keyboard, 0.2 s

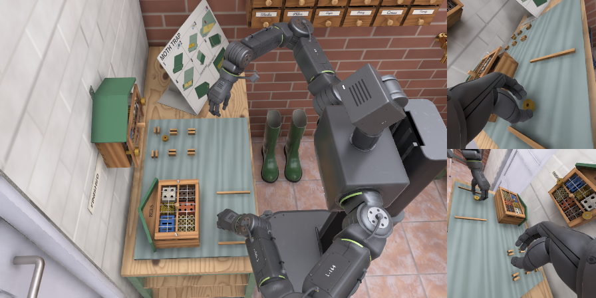R -3 924 792, 0 100 0, -68 0 -73, 20, tips 13 23 105, 20 56 105, 5 56 106, -8 34 56, -18 33 50. L 29 1113 453, -2 100 2, 73 3 -68, 28, tips 13 -19 105, 20 -60 106, 5 -60 105, -8 -34 56, -18 -33 50. Base. Camera 1953, 1 83 56, 100 -1 0

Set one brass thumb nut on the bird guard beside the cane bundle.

L> f7 x9 thumb 0 -2 0 index 0 4 0 middle 0 3 0
